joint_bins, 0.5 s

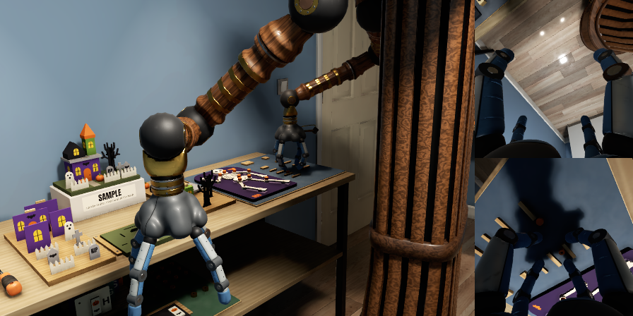R joints 83 75 -122 112 63 -68 -42, 486 -458 45, 0 0 -100, 17 99 0, 70, tips 0 -45 179, 45 0 179, 0 44 178, -44 0 179. L joints -3 51 105 127 -50 -102 -35, 217 618 127, 0 0 -100, 0 -100 0, 195, tips 0 110 179, 110 0 179, 0 -110 179, -110 0 179. Torso joints 480. Base. Camera -286 1164 559, 52 -81 -26, -85 -53 -4

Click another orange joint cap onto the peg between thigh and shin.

128 124 125 122 125 131 125 91 128 128 128 128 128 128 128 128 128 128 128 128 128 128 128 128 128 128 128 255 128 128 128 128 128 128 128 128 128 128 128 128 128 128 128 128
